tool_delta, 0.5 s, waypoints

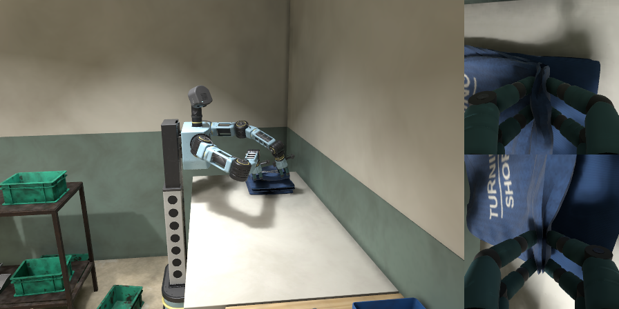R 140 691 1988, 12 78 61, 22 58 -79, 4, tips 19 -10 131, 19 10 130, -19 9 130, -19 -11 132. L 311 692 2005, 26 89 37, 21 32 -92, 4, tips 18 9 128, 19 -11 129, -19 -12 130, -19 8 128. Base. Camera 801, -1 27 96, 100 2 0

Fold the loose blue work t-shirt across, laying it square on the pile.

R495530504500502499496t500527484i500463474m500464475r500540470 L493528512500506498496t500482490i500533478m500534477r500471481 B500500500
